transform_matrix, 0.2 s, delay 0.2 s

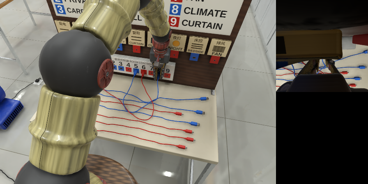R 727 -149 102, 11 -1 -99, -6 -100 1, 16. Camera -42 -174 820, 66 12 -74, 17 -99 -1
matrix: 0.992 -0.058 0.114 0.727 -0.057 -0.998 -0.014 -0.149 0.115 0.007 -0.993 0.102; gripper: 0.016

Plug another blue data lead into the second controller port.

matrix: 0.993 -0.057 0.104 0.723 -0.056 -0.998 -0.012 -0.148 0.104 0.006 -0.995 0.104; gripper: 0.030
